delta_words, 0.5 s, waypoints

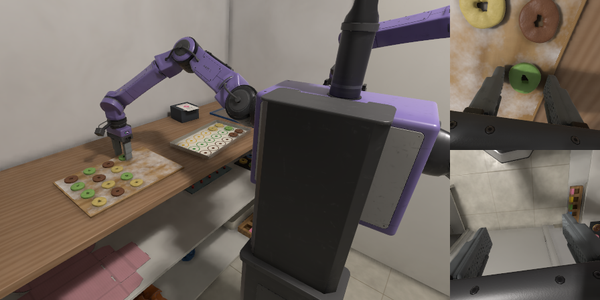R 383 267 831, 0 100 0, -82 0 57, 94. L -401 505 926, 0 100 1, -83 0 56, 53. Base. Camera 534, 1 46 89, 100 -2 0

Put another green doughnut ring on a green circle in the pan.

R near 1 L down 8 tipaway 0 close 18 B499500500
